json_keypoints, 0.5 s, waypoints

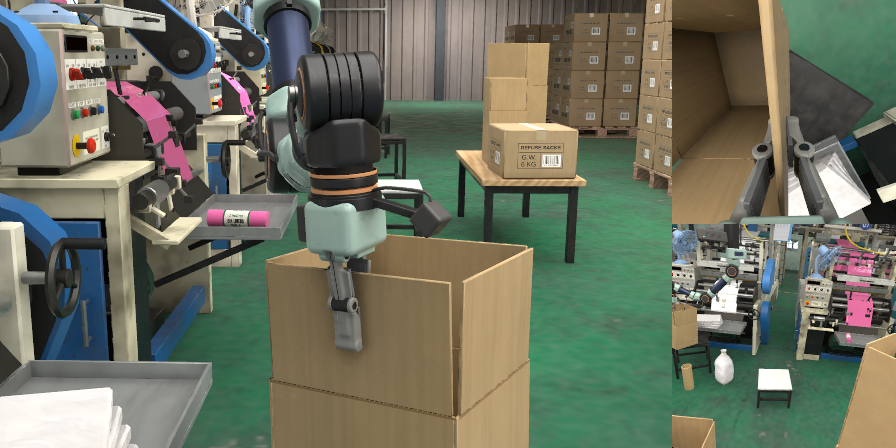R 390 -370 752, 5 3 -100, 7 -100 -2, 3. Base. Camera 826 -990 1017, -58 79 -20, 81 59 0
{"arm": {"points": [384.4, -373.4, 871.8, 389.5, -358.4, 752.3, 391.2, -381.8, 751.7]}, "base": [0.0, 0.0, 0.000]}

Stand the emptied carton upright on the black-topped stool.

{"arm": {"points": [385.4, -372.5, 872.6, 390.6, -358.2, 753.2, 392.0, -378.1, 752.5]}, "base": [-0.7, -23.3, -0.053]}
